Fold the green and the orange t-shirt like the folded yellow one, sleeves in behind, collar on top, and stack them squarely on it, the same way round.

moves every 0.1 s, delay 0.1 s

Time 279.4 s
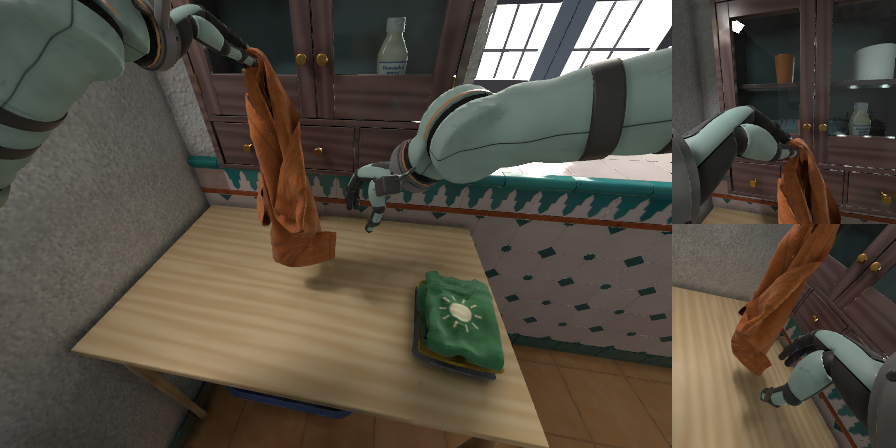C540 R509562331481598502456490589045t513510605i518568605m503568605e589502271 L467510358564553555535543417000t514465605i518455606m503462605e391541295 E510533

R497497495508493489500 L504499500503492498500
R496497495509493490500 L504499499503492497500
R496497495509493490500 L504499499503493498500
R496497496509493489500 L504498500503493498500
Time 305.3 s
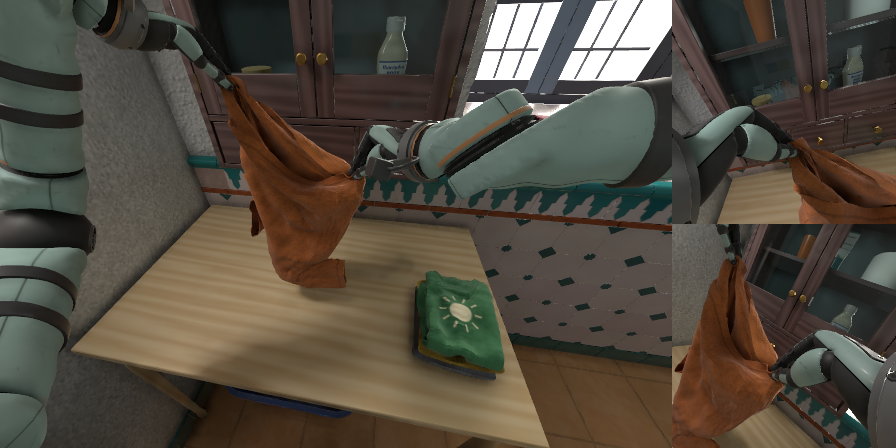C540 R508545338456582536492456590000t513537604i518543606m503539606e597508271 L456518359556580519508518402000t514465605i518456606m503462605e405552307 E510533

R508477506495504508500e500491492 L485503497503508497500
R507477506495504508500e500493494 L485503497502508497500
R507477506495504507500 L486503497502507498500
R506478506496504507500 L488503497502507498500
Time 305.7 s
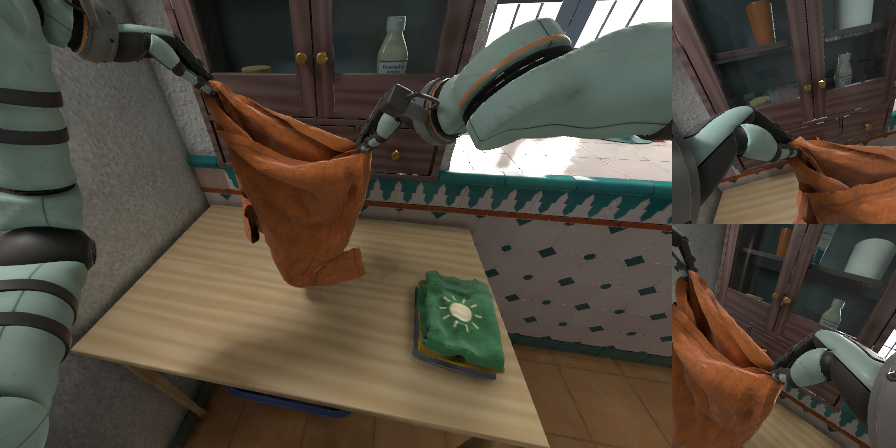C540 R511535341448579533503464593000t513537604i518543606m503539606e597505268 L449520359562577515497522402000t514465605i518456606m503462605e403559305 E510533

R505479505496504507500 L489502497502507498500
R505480505496504506500 L489502497501506498500
R504481505497504505500 L490502497501505498500
R503483504497503505500 L492501498501505499500
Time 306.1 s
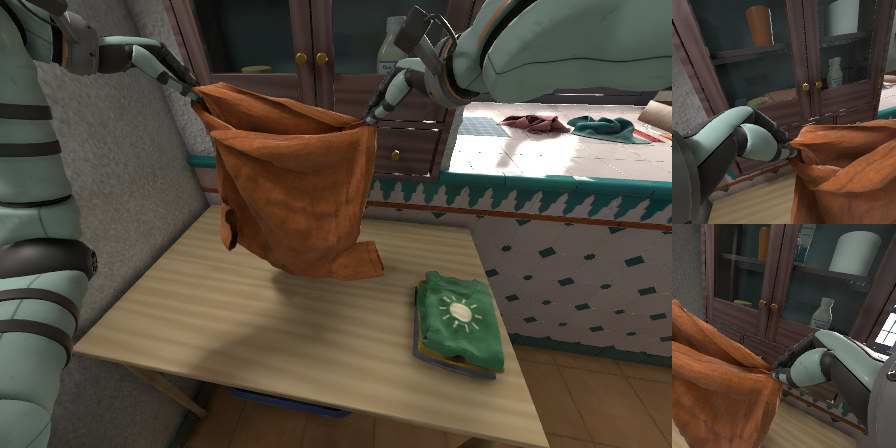C540 R512528344443576531511470595000t513537604i518543606m503539606e597503266 L444521358565575512489524404000t514465605i518456606m503462605e401563304 E510533

R502490501 L496500498
R502496499
L501498498501500500500
hold
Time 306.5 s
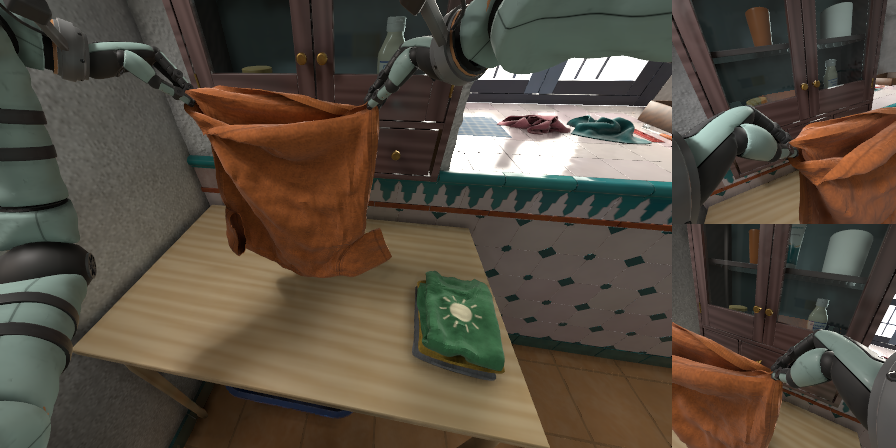C540 R513523346440574530515474595000t513537604i518543606m503539606e596502266 L441523358567574509484525405000t514465605i518456606m503462605e401564303 E510533

hold
hold
hold
hold
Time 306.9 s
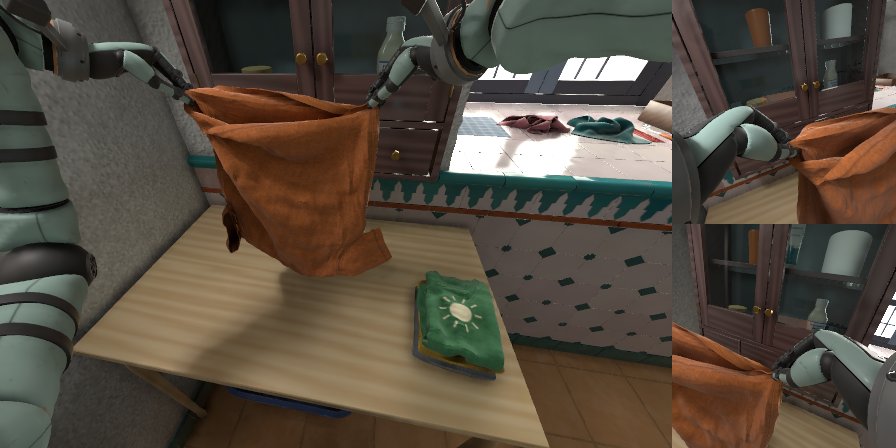C540 R513522346440574530516474595000t513538604i518543606m503539606e596502266 L441523358567574509484526405000t514465605i518456606m503462605e401564303 E510533

hold
hold
hold
hold
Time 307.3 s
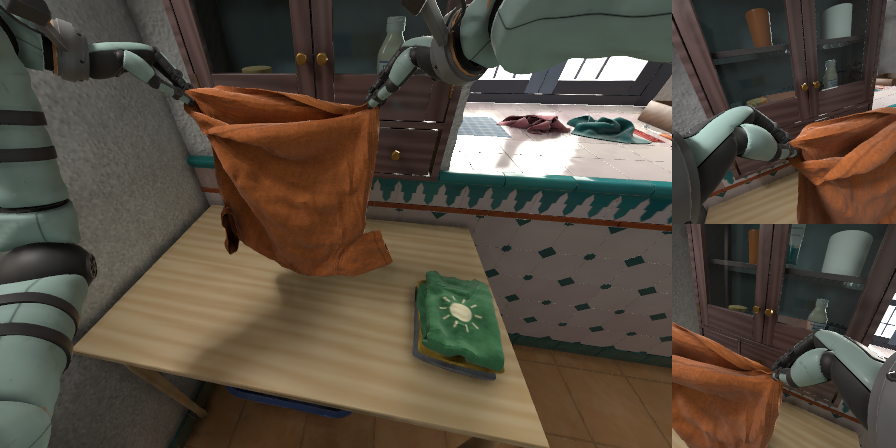C540 R513522346440574530516474595000t513538604i518543606m503539606e596502266 L441523358567574509484526405000t514465605i518456606m503462605e401564303 E510533

hold
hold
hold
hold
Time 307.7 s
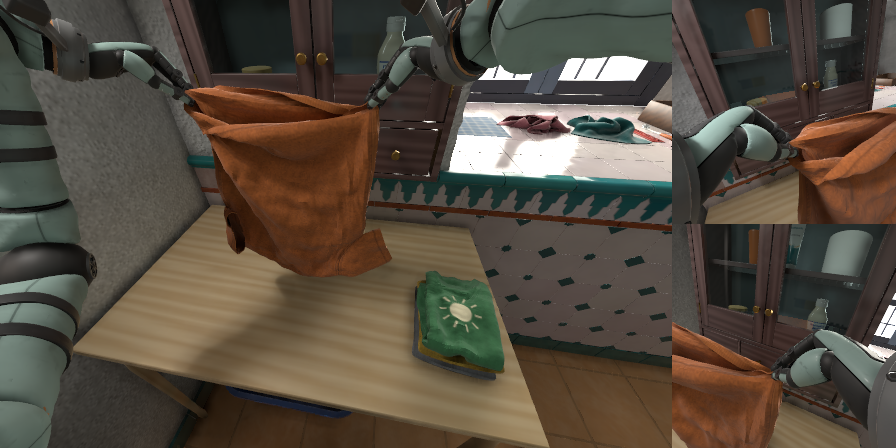C540 R513523346440574530516474595000t513538604i518543606m503539606e596502266 L441523358567574509484526405000t514465605i518456606m503462605e401564303 E510533

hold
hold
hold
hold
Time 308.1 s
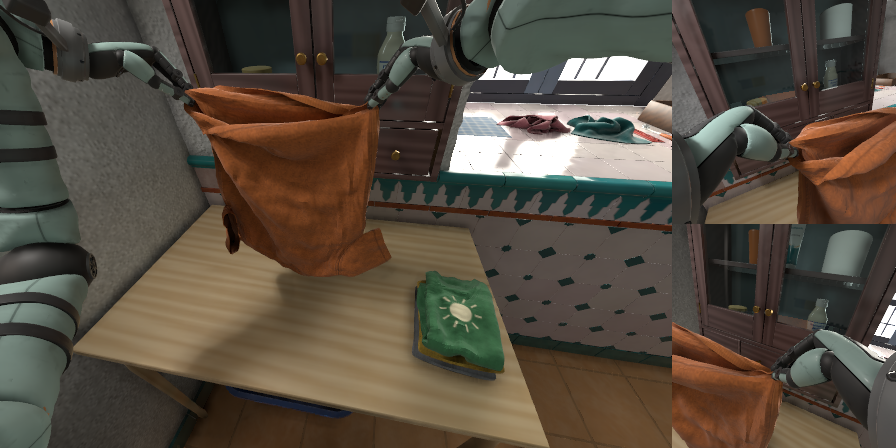C540 R513522346440574530516474595000t513538604i518543606m503539606e596502266 L441523358567574509484526405000t514465605i518456606m503462605e401564303 E510533

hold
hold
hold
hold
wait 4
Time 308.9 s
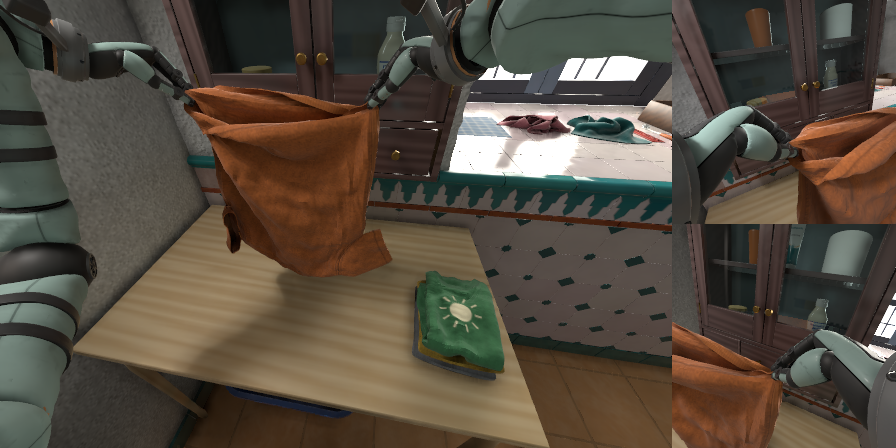C540 R513522346440574530516474595000t513538604i518543606m503539606e596502266 L441523358567574509484526405000t514465605i518456606m503462605e401564303 E510533

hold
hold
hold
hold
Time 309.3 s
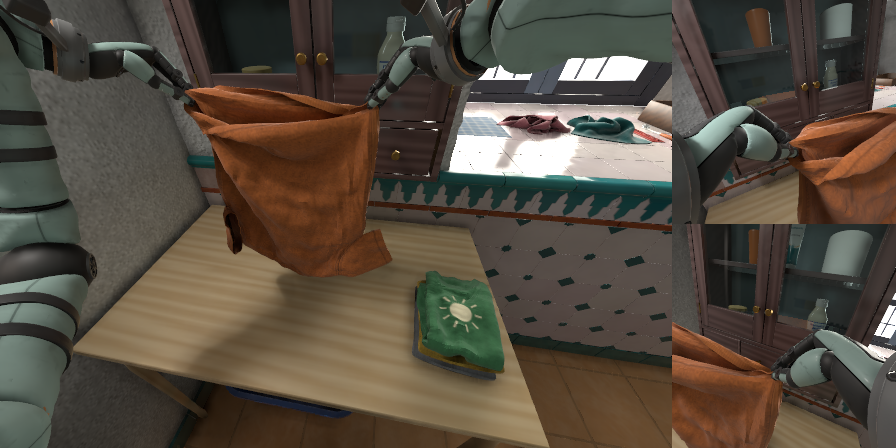C540 R513522346440574530516474595000t513538604i518543606m503539606e596502266 L441523358567574509484526405000t514465605i518456606m503462605e401564303 E510533

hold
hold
B498500500
B491500500
B479500500
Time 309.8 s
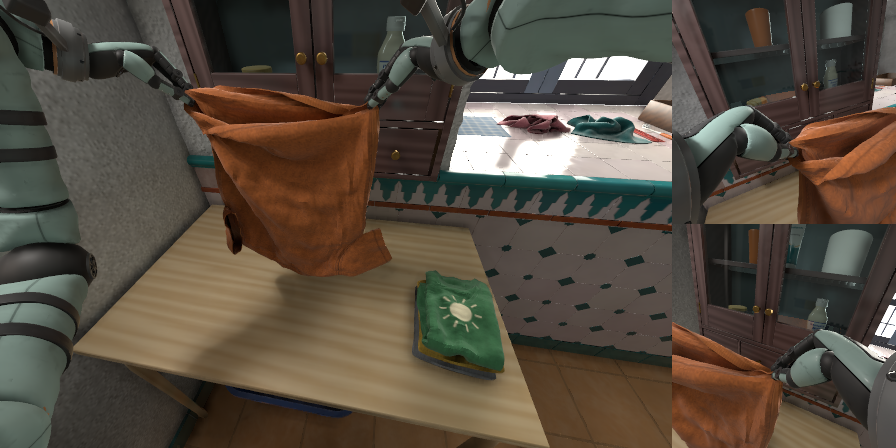C540 R513523346440574530516474595000t513538604i518543606m503539606e596502266 L441523357567574509484526405000t514465605i518456606m503462605e401564303 E510533

B467500500
B456500500
L500495491 B446500500
B440500500
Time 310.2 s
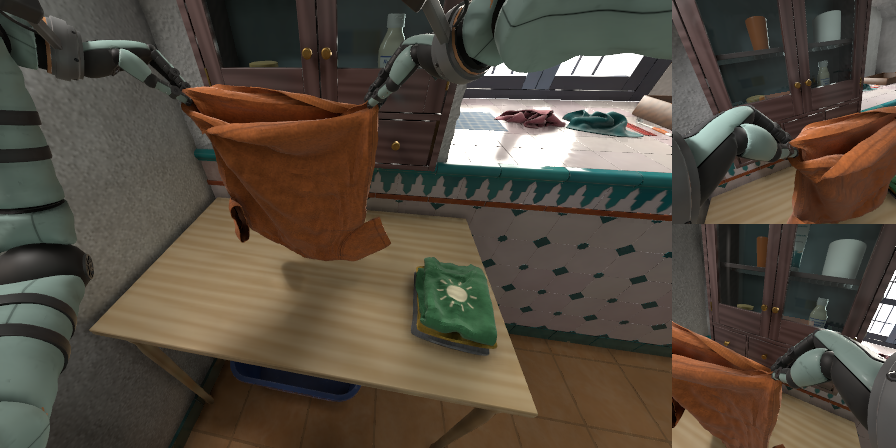C540 R513522344440574530515474595000t513538604i518543606m503539606e597501267 L440522356567574509484526405000t514465605i518456606m503462605e400564304 E510533

B438500500
B439500500
B442500500
B448500501
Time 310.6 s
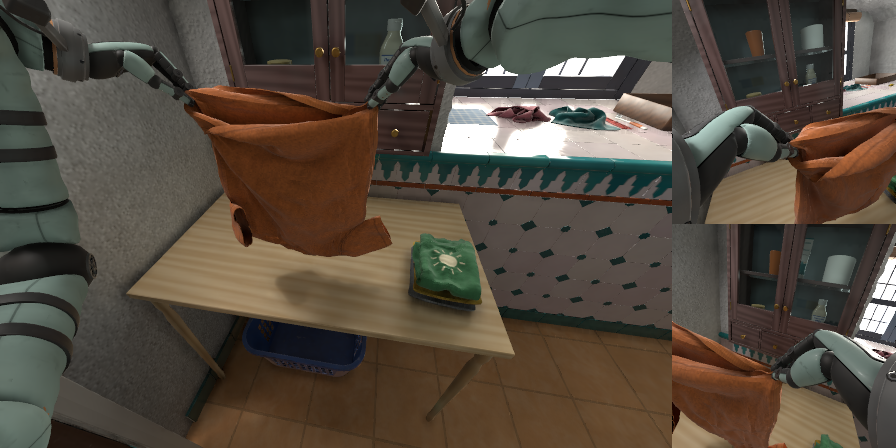C540 R513522346440574530515474595000t513538604i518543606m503539606e597502270 L441522358567574509484526405000t514465605i518456606m503462605e401564307 E510533

B456500501
B467500500
B480500500
hold
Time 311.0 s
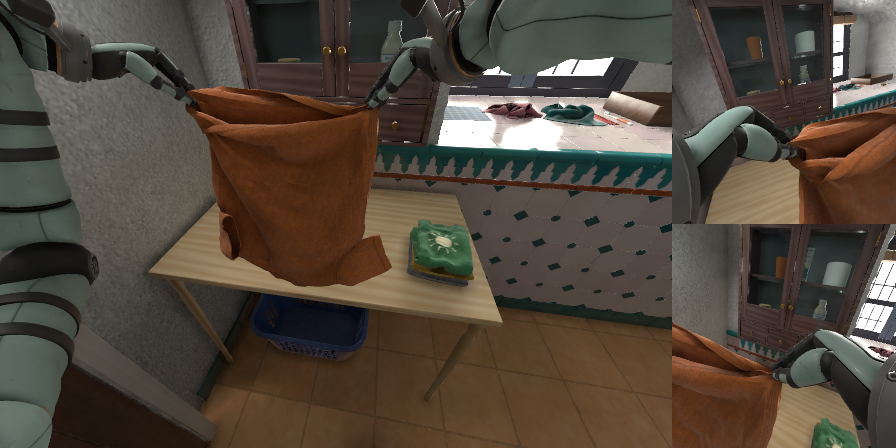C539 R513522347440574530516474595000t513538604i518543606m503539606e597502270 L441522358567574510484527405000t514465605i518456606m503462605e402564307 E510533

hold
hold
hold
hold
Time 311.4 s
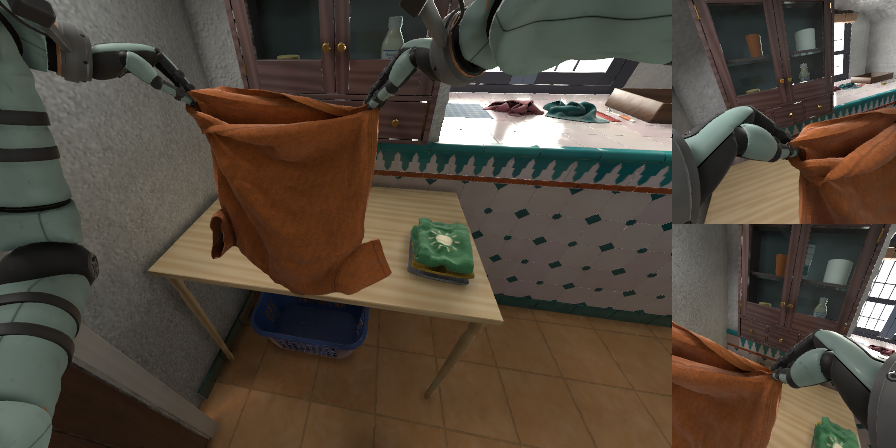C540 R513523346440574530516475595000t513538604i518543606m503539606e596502265 L441523358567574509484526405000t514465605i518456606m503462605e401564302 E510533

hold
hold
hold
hold
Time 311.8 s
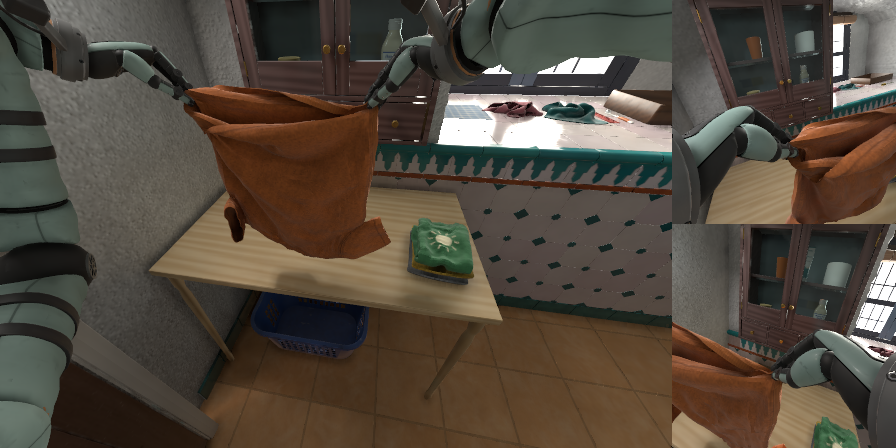C540 R513522346440574530516474595000t513538604i518543606m503539606e596502267 L441522358567574509484526405000t514465605i518456606m503462605e401564304 E510533

hold
hold
hold
hold
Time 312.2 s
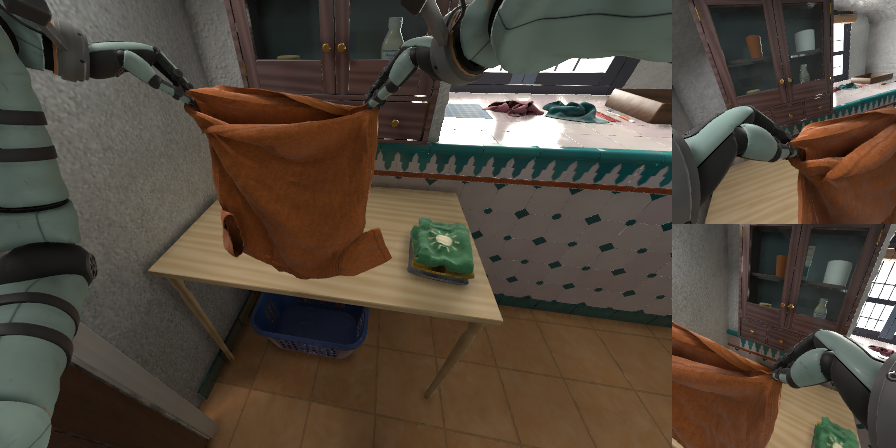C540 R513523346440574530516474595000t513538604i518543606m503539606e596502266 L441523357567574509484526405000t514465605i518456606m503462605e401564303 E510533

hold
hold
hold
R501500497 L501499497
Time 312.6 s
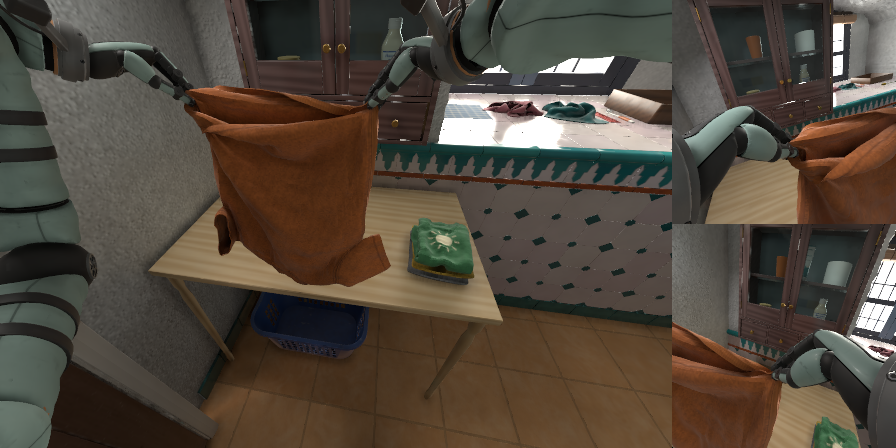C540 R513522346440574530516474595000t513538604i518543606m503539606e596502266 L441523358567574509484526405000t514465605i518456606m503462605e401564303 E510533

R501505487499500500500 L500505488499500500500
R501511477498500501500 L498511478498500501500
R501516473497500501500 L498516473497500501500
R501520473496500501500 L498520474496501501500e487517485
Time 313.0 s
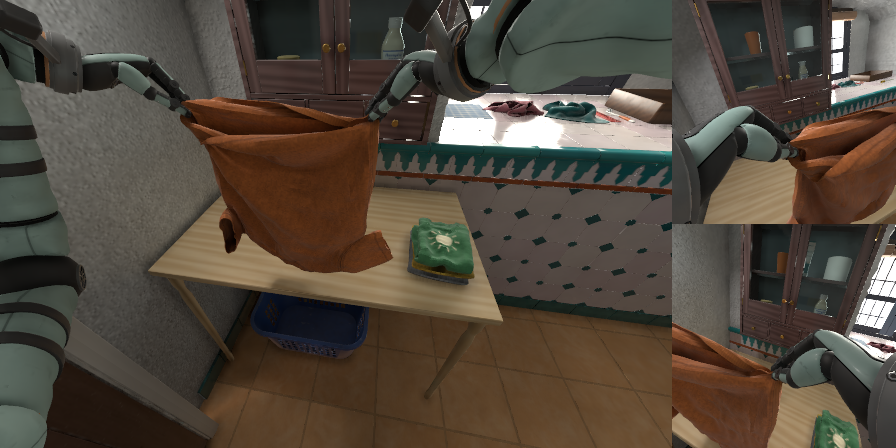C540 R513526340440574529516476596000t513538604i518543606m503539606e598502264 L440527352566574508485524404000t514465605i518456606m503462605e397567300 E510533

R501524478495500501500 L499524480495501501500e491519487
R502527486495500501500 L500527487495501501500e493520487
R502532494494500500500 L501531494494500502500e497521489
R502535499494500499500 L501534499494500503500e501522491
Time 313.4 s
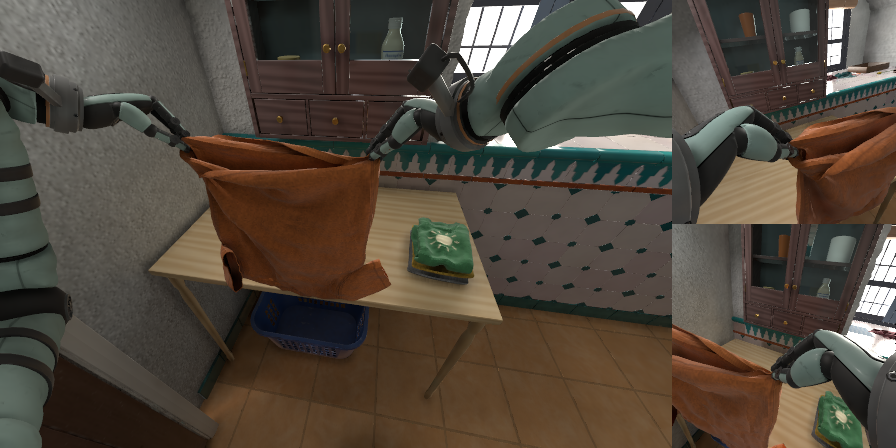C540 R513538332439575524516483597000t513538604i518543606m503539606e602504263 L439538345565576503484518403000t514465605i518456606m503462605e392575294 E510533

R502538501494500499500 L501537502494500503500e504523492
R502538503494500499500 L501538503494500503500e505523492
R502535505494500498500 L502535505495500503500e507520494
R503532507495500498500 L503532507496500504500e509518497
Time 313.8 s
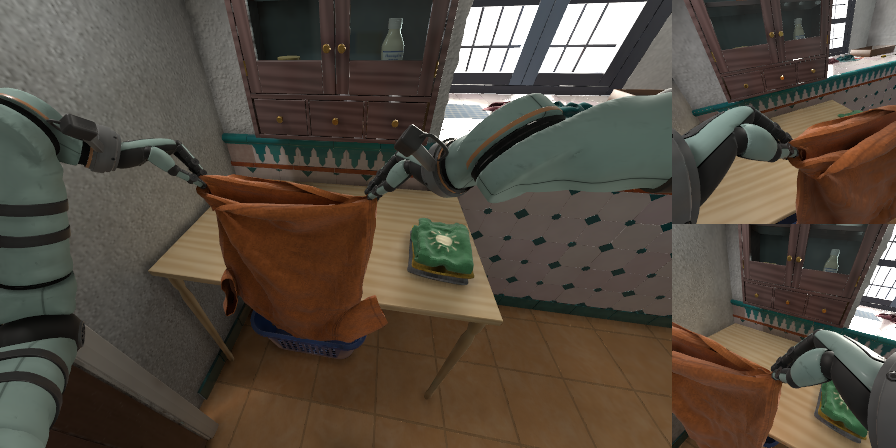C540 R514555333440578516516492598000t513538604i518543606m503539606e602509268 L440555346562578496484508402000t514465605i518456606m503462605e393585289 E510533

R504529511496501498500 L503529511496500504500e511514501
R504527514496501498500 L504525514497500504500e513512504
R504523515496500498500 L504521515498500503500e514509505
R504518514497500499500 L503517514498500503500e513507506
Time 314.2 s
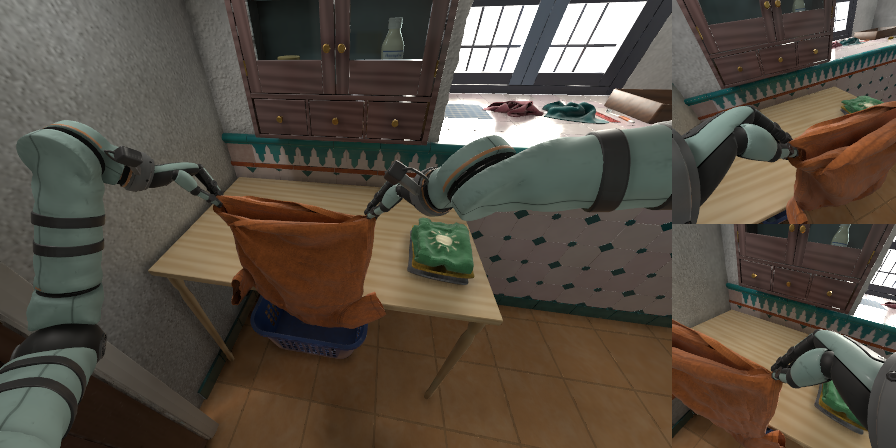C540 R515568339442581511516498599000t513538604i518544606m503539606e599515274 L441568351558581492483502401000t514465605i518456606m503462605e398592289 E510533

R503509508499500499500 L502509507
hold
L501498498
hold
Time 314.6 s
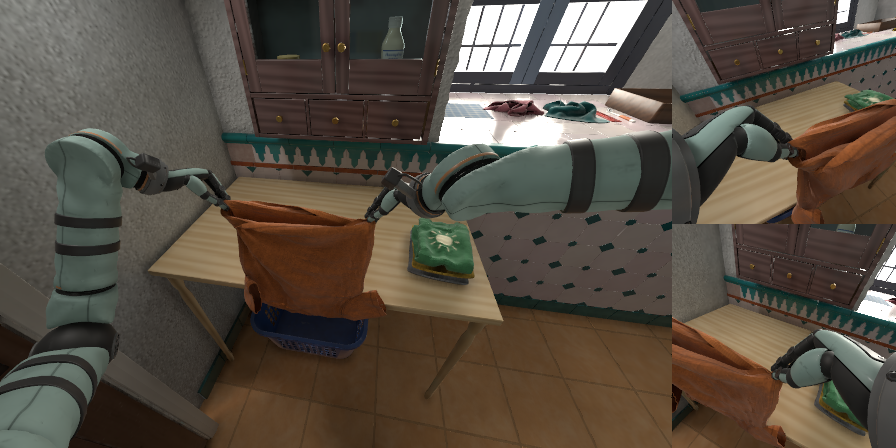C540 R515572342443582509516500599000t513538604i518544606m503539606e598518277 L441572354557582491483500401000t514465605i518456606m503462605e401594290 E510533

hold
R501499499
R500499499 L500498500
hold
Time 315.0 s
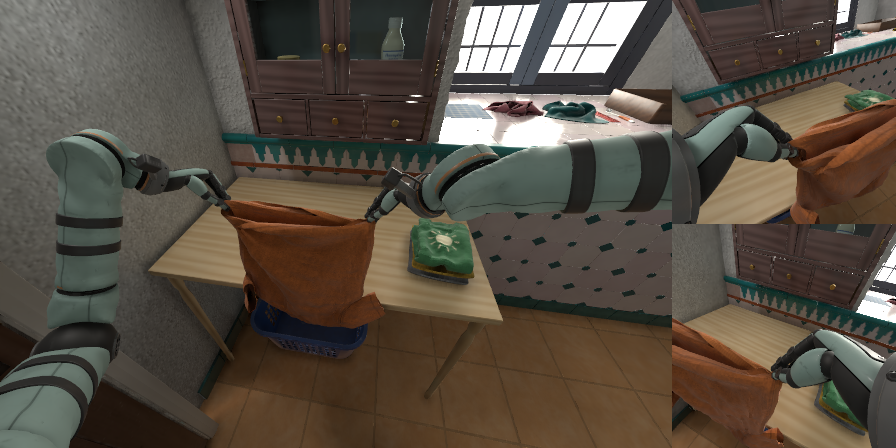C540 R515572342443582509516500599000t513538604i518544606m503539606e598518277 L441572354556582491483500401000t514465605i518456606m503462605e401594290 E510533

L499497499
hold
hold
R501499499
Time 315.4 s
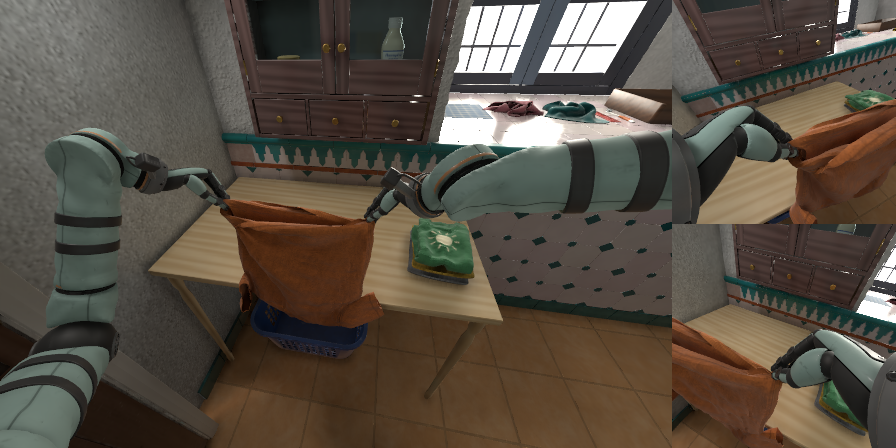C540 R515572342443582509516500599000t513538604i518544606m503539606e598518277 L441572355556582491483500401000t514465605i518456606m503462605e401594290 E510533

hold
hold
hold
hold
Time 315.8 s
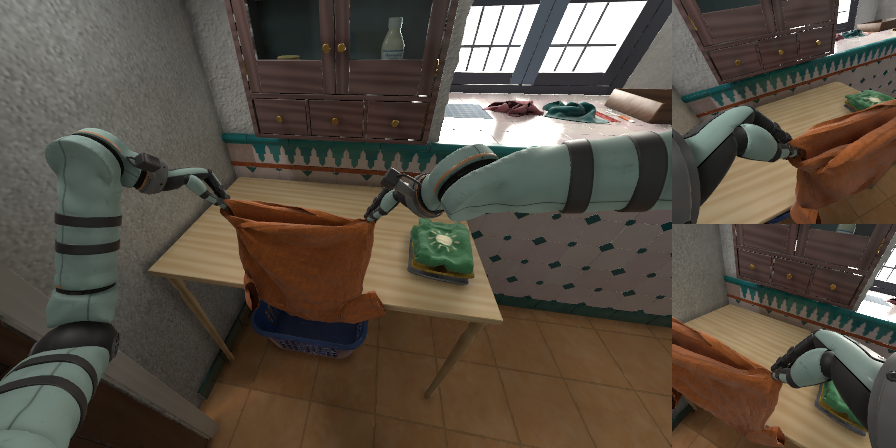C540 R515573342443582509516500599000t513538604i518544606m503539606e598518277 L441572355556582491483500401000t514465605i518456606m503462605e401594290 E510533

hold
hold
hold
hold
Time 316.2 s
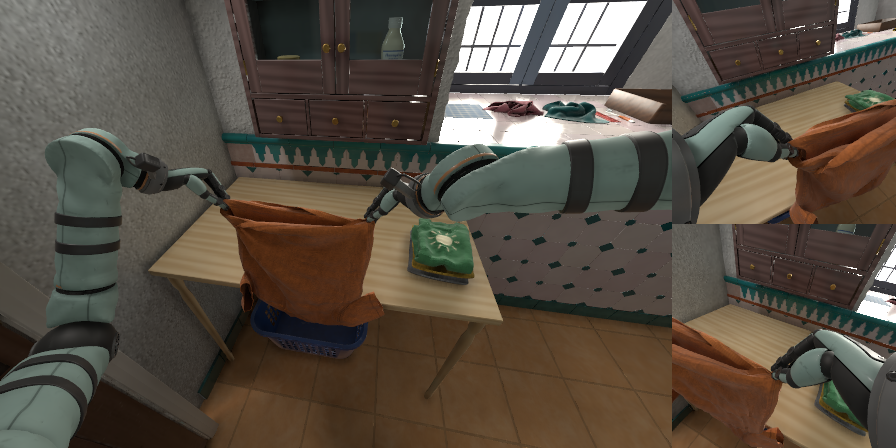C540 R515573342443582509516500599000t513538604i518544606m503539606e598518277 L441572355556582491484500401000t514465605i518456606m503462605e401594290 E510533

hold
hold
hold
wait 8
R501501498 L501501499e493498497
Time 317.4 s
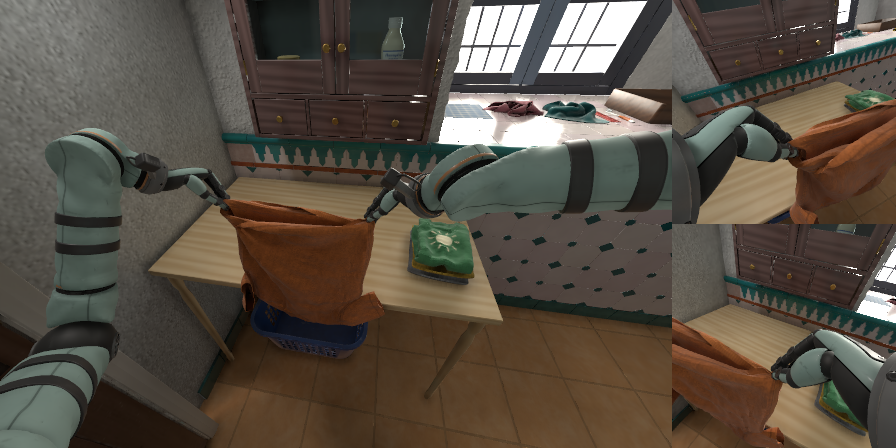C540 R515573342443582509516500599000t513538604i518544606m503539606e598518277 L441572355556582491484500401000t514465605i518456606m503462605e401594290 E510533

R501507499e504516505 L501507499499500500500e479495492
R501513499499500500500e507528508 L500513499e473497491
R501519500e507534509 L500518500e474502492
R501522501e507537510 L501522500e477505493
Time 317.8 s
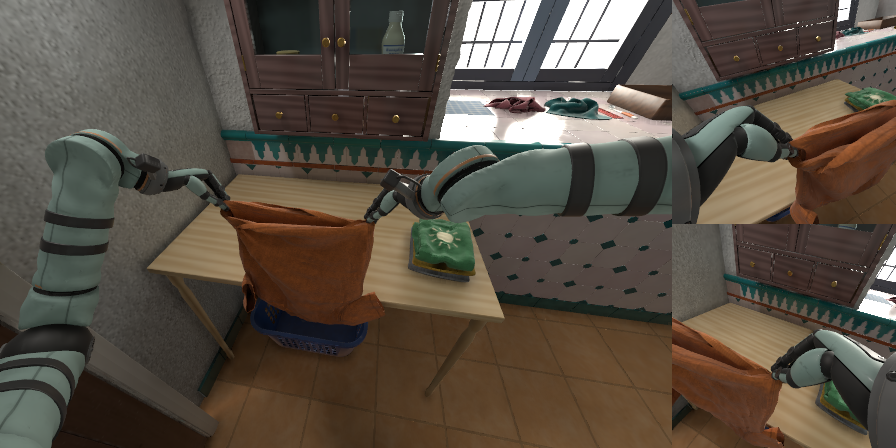C540 R515573341444582509516501599000t513538604i518544606m503539606e599521278 L441573353556582490484499401000t514465605i518456606m503462605e393589286 E510533

R501526500e507539511 L501526500e479507492
R501524498500500501500e506536510 L501523499e483508494
R501521498e505532509 L501520498500500500500e487509497
R501519498e504530509 L501518498e490509499
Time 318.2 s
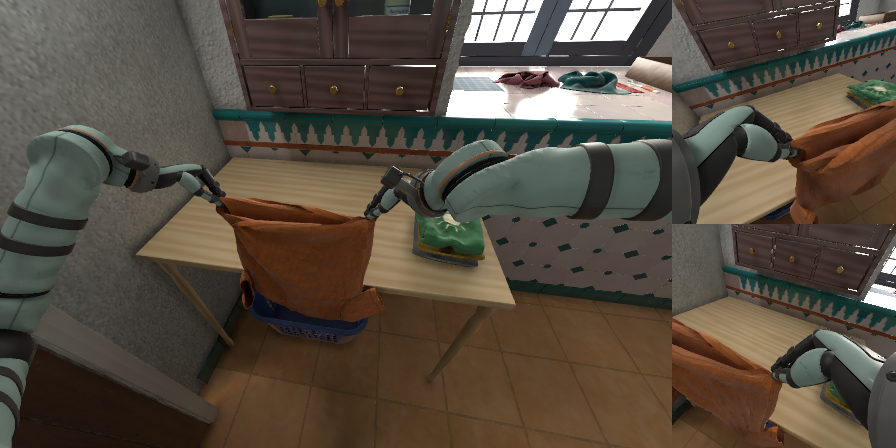C543 R514573335443582508516501599000t513538604i518544606m503539606e601525275 L439573348556582490484499401000t514465605i518456606m503462605e383581276 E510533

R501517499e504528509 L500517498e491510500
R499519499e504530510 L499519498e491510499
R497519498e504530510 L496519498e492510500
R495517497500500499500e504529509 L494518498500500499500e493510500
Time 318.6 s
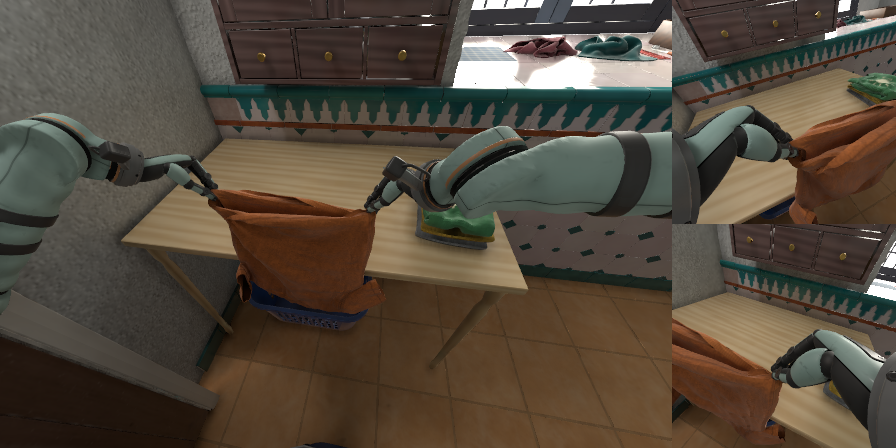C546 R512571329442581508516501599000t513538604i518543606m503539606e600526272 L438571341556582490484499401000t514465605i518456606m503462605e375573267 E510533

R495516497e503528509 L494517497e494510501
R498517498e504528510 L497517497e494510501
R502520499e504531511 L502519499e494512501
R503522500e504534512 L503521500e495513501
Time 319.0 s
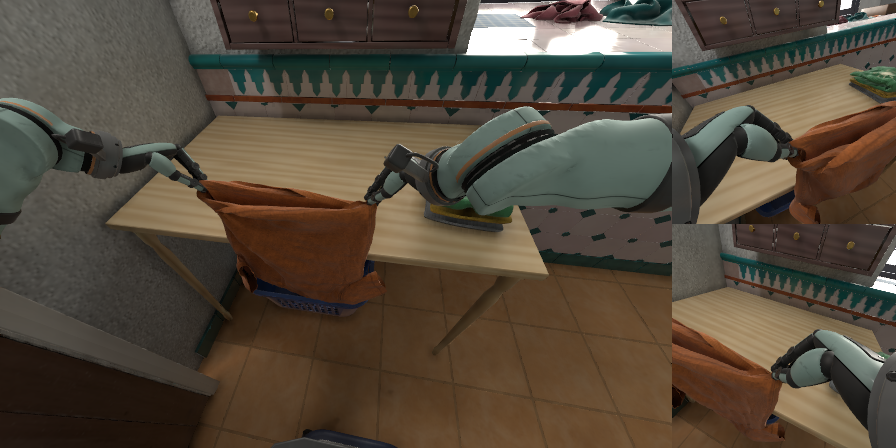C549 R511567322443582508516501599000t513538604i518543606m503539606e604526270 L437567334557582490484499401000t514465605i518456606m503462605e373566260 E510533

R502521500e504533512 L502520499e495513500
R500519498e503532511 L500518498e496514500
R500515497e503528510 L499514497e497513501
R500511497501500500500e502526510 L500511496e498513502
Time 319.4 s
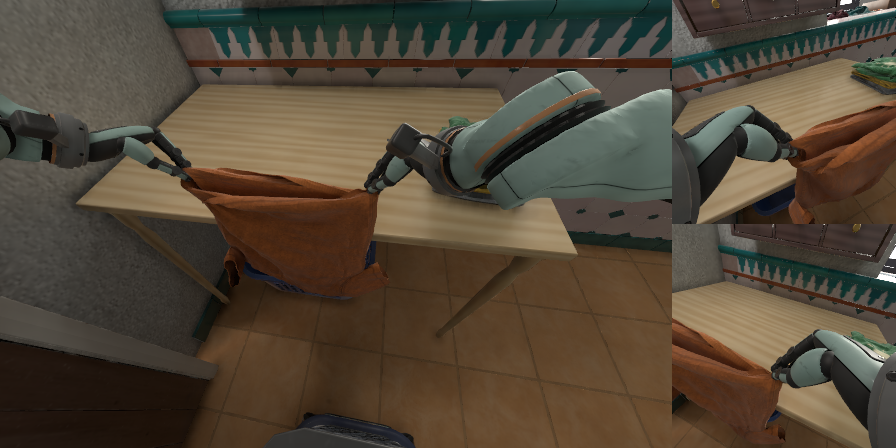C553 R509563314443582508515501599000t513538604i518543606m503539606e603525267 L435562325556582490485499401000t514465605i518456606m503462605e368557250 E510533

R500509497e502524510 L501509497501501500500e499513503
R501503497e501516507 L501503498e499506501
R501498497501500500500 L501498497e499499500
Le499496499
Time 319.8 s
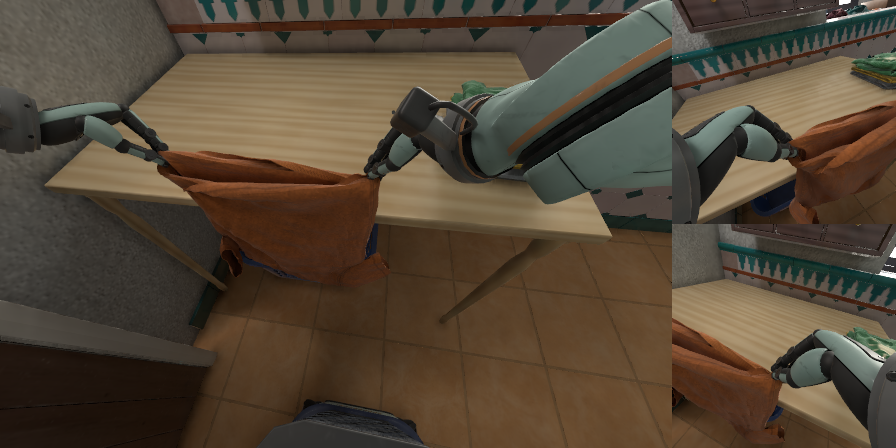C556 R508556307443582508515501599000t513538604i518543606m503539606e603523265 L434556319556582491485500401000t514465605i518456606m503462605e367551244 E510533

L500498497
L500500499500500500500
hold
hold
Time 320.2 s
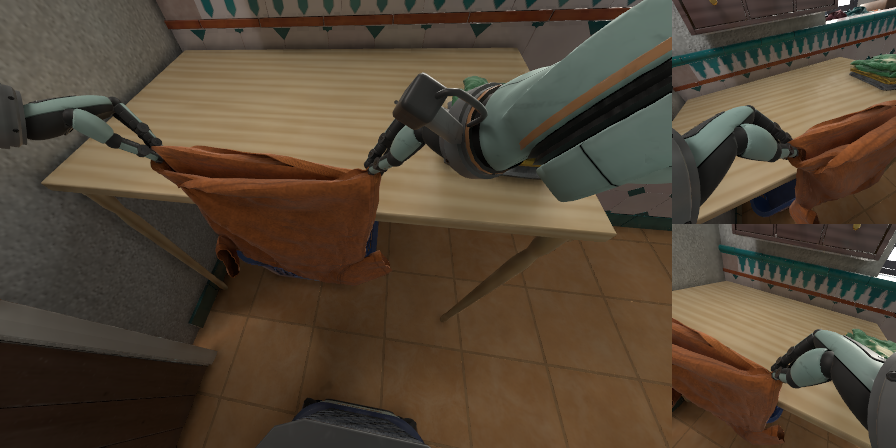C556 R508554306443582509515499599000t513538604i518543606m503539606e603522264 L434553318557582491485500401000t514465605i518456606m503462605e366549243 E510533

hold
hold
hold
hold
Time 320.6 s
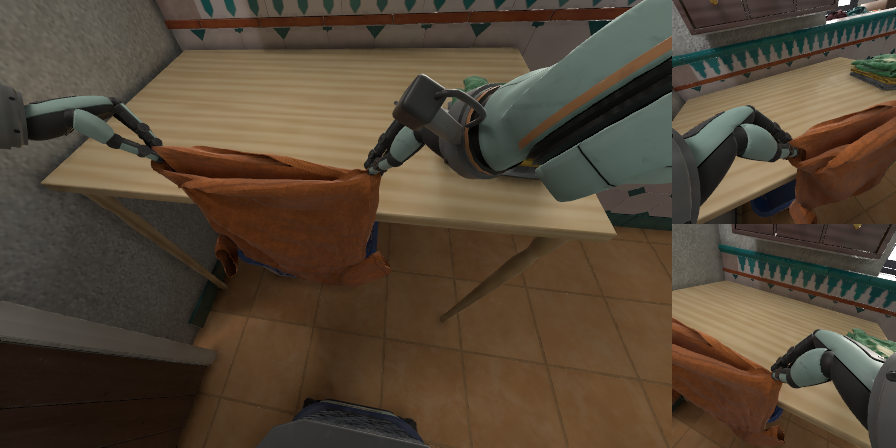C556 R508554306443582509515500599000t513538604i518543606m503539606e603522264 L434554318557582491485500401000t514465605i518456606m503462605e366549243 E510533

hold
hold
hold
hold
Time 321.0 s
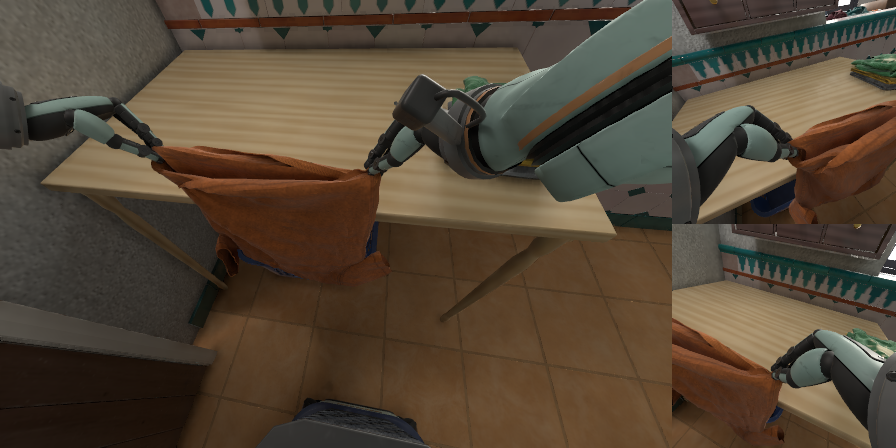C557 R508554306443582509515500599000t513538604i518543606m503539606e603522264 L434554318557582491485500401000t514465605i518456606m503462605e366549242 E510533

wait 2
R502501508 L502501507501500500500
R504503517501500499500 L503503517
R505505523 L505504523502500501500
R505505526502500498500 L505504525
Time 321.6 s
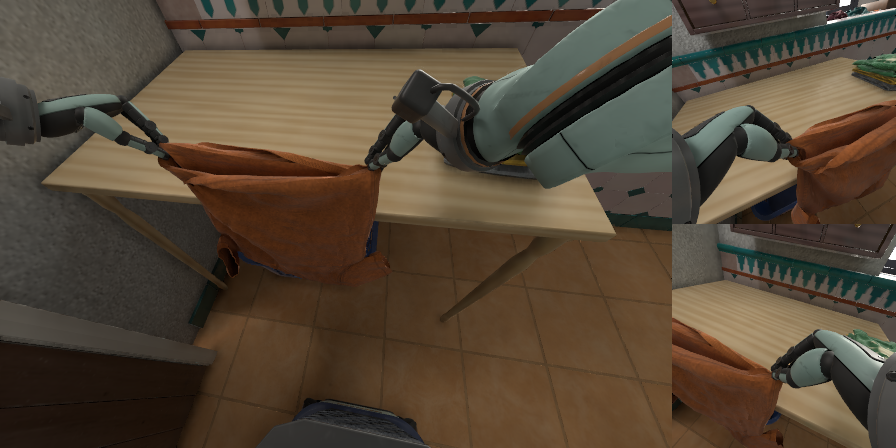C556 R509555309443582509515500599000t513538604i518543606m503539606e603524265 L434554320557582492485501401000t514465605i518456606m503462605e367547245 E510533

R505505527502500498500 L505504527503499501500e507481518
R506505529502500499500 L504505529503499501500e508488521
R506506531503501499500e498507504 L504505530503499501500e511503526
R506506532503501498500e492511508 L505505532503499501500
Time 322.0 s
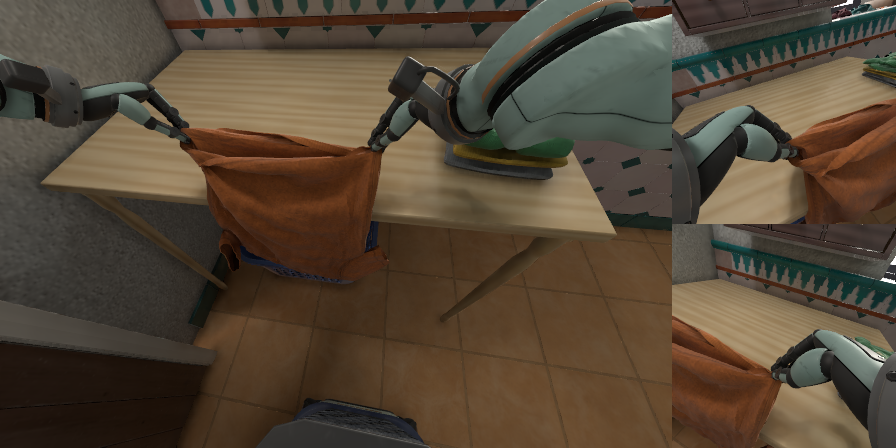C556 R511558322446583511515497599000t513538604i518543606m503539606e601528267 L436558334555583494485503401000t514465605i518456606m503462605e370539252 E510533

R506506533503500498500e490514510 L506506533504500501500
R506508534502500498500 L507507534504500501500
R506506533503500498500 L507506533503499502500
R506505532 L507505532503499502500
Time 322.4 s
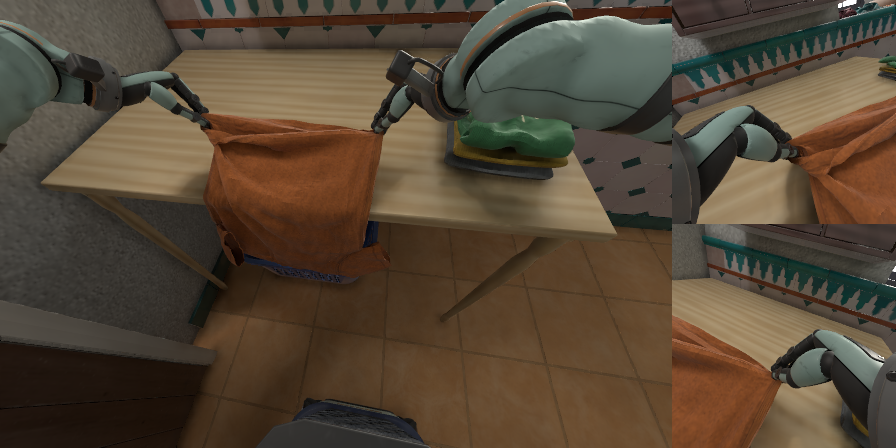C557 R513561337448585513515494599000t513538604i518543606m503539606e597532270 L438561349554584498485507401000t514465605i518456606m503462605e376548264 E510533

R506505531503501499500 L507505531503500501500
R506506530503501498500 L507505530503500501500
R505505528 L505505528503499501500
R505504526502500499500 L505504526503499501500
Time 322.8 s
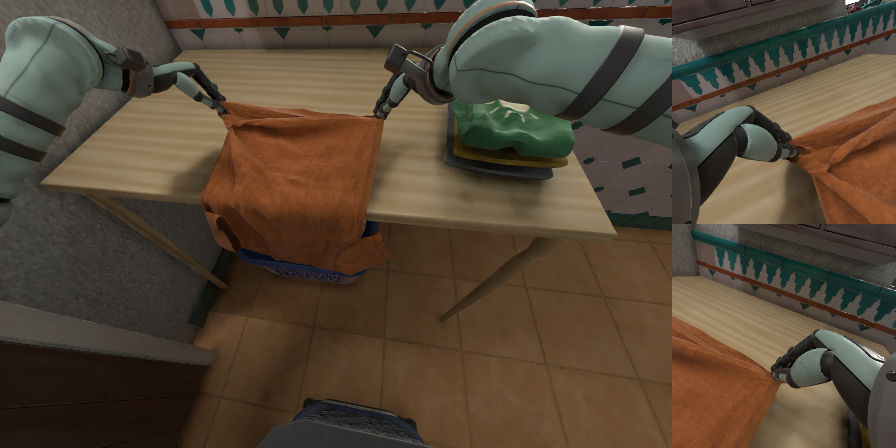C557 R515565352451585516515490598000t513538604i518543606m503539606e592535274 L441564363552585501485510402000t514465605i518456606m503462605e385554276 E510533

R505504523503500499500 L505503523503499501500
R504503519502501499500 L505503519
R503501510501501499500 L503501510502500500500
L501499502
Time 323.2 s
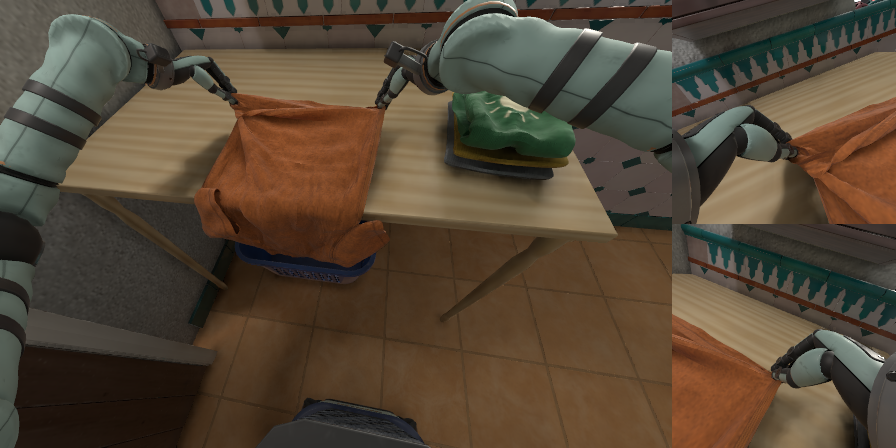C557 R517567363452586518515488598000t513538604i518543606m503539606e586538277 L442566374551586503485513402000t514465605i518456606m503462605e393556283 E510533

R500498498501500500500
hold
hold
hold
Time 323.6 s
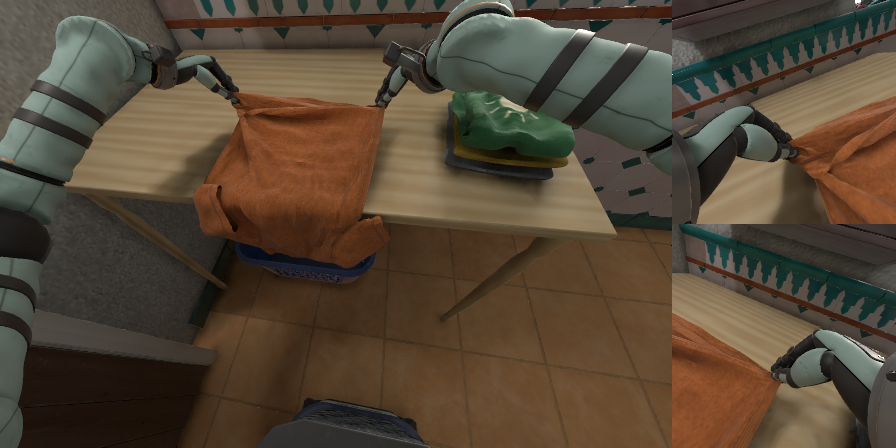C557 R517567364452586519515487598000t513538604i518543606m503539606e586538277 L442567375552586504485514402000t514465605i518456606m503462605e394556284 E510533

hold
hold
hold
hold
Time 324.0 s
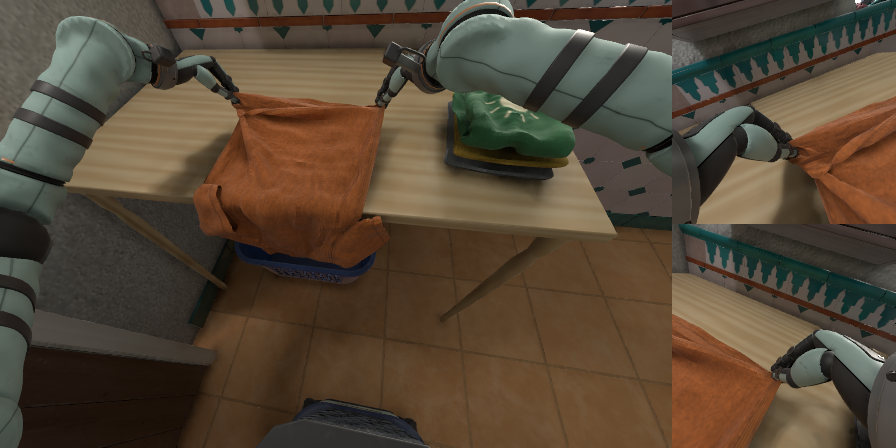C557 R517567364452586519515487598000t513538604i518543606m503539606e586538277 L442567375552586504485514402000t514465605i518456606m503462605e394556283 E510533

hold
hold
Le499489501
Le496480499
Le496479499
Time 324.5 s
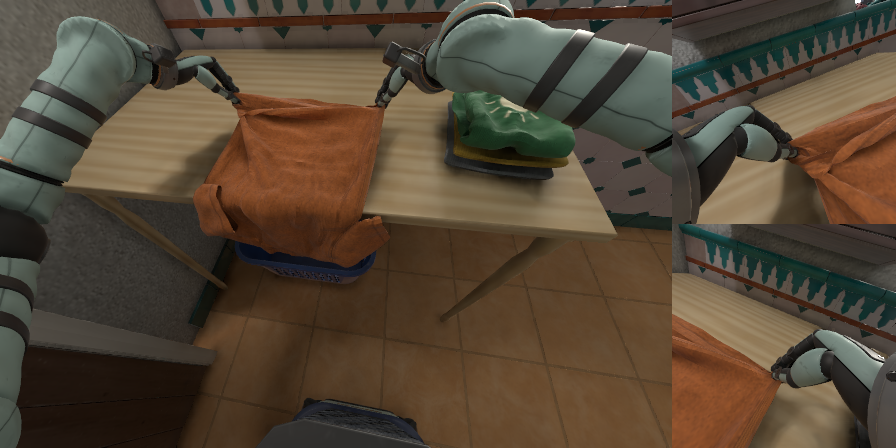C557 R517567364452586519515487598000t513538604i518543606m503539606e586538277 L443567375552585504485514402000t514465605i518456606m503462605e393554283 E510533

Le498480500
R501499499 Le500483502
Le501487502
hold
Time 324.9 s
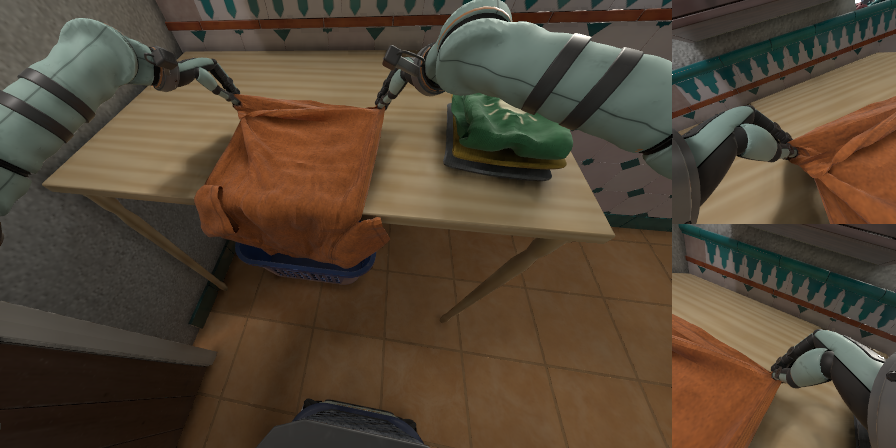C556 R517568364452586519515487598000t513538604i518543606m503539606e586539277 L443567375552585505485514402000t514465605i518456606m503462605e390545282 E510533

hold
hold
hold
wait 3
B504500500
